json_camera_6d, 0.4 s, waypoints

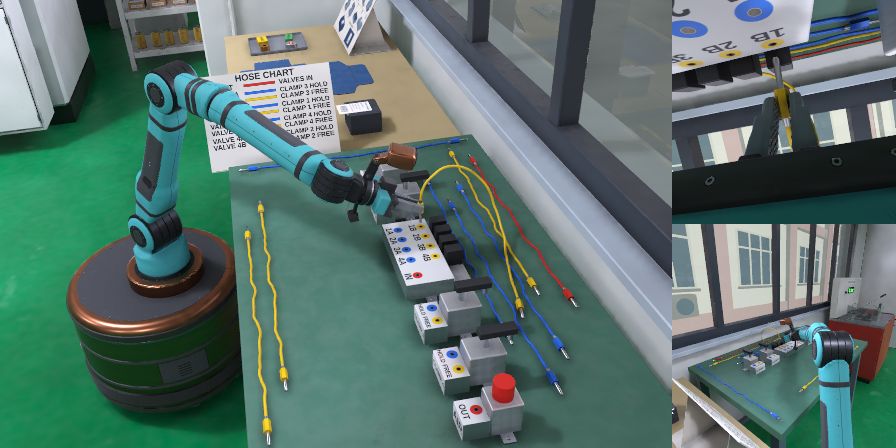R 196 -43 1656, 91 25 33, -16 -53 83, 13. Base. Camera 1001, -7 -83 -55
{"arm": {"position": [0.196, -0.043, 1.656], "rotation": [-0.380, 0.810, 0.447, -0.158, -0.533, 0.831], "gripper": 0.013}, "base": [0.000, 0.000, 0.000]}

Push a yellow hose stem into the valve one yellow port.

{"arm": {"position": [0.198, -0.030, 1.666], "rotation": [-0.380, 0.810, 0.447, -0.158, -0.533, 0.831], "gripper": 0.000}, "base": [0.000, 0.000, 0.000]}
